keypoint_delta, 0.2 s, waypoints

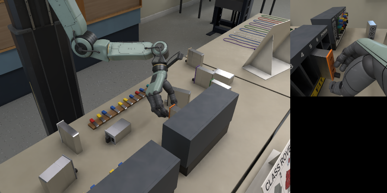R 100 627 739, 46 77 -44, -68 -1 -73, 38, tips 20 27 148, 30 85 150, 8 85 150, -14 49 80. Base. Camera 754, 0 60 80, 100 0 0

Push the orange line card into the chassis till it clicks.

R520503484502499500502500500t500500500i500500500m500500500r500500499
